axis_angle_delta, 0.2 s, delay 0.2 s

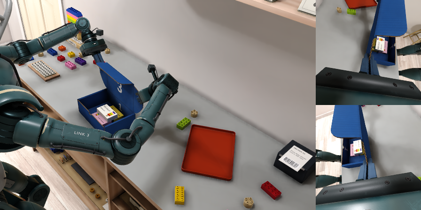R 555 -148 173, -1 71 -71, 100 -1 -2, 2. L 567 147 174, -3 -70 -71, -100 2 2, 2. Base. Camera -103 -972 954, 53 59 -61, 76 -65 3

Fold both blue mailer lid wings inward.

right position: -1.2 0.2 -0.1; rotation: -0.02 -0.04 -1.00 16.3; gripper: 0.0
left position: -1.0 0.0 0.0; rotation: 0.01 -0.03 1.00 13.7; gripper: 0.0
base: 0.0 0.0 0.0
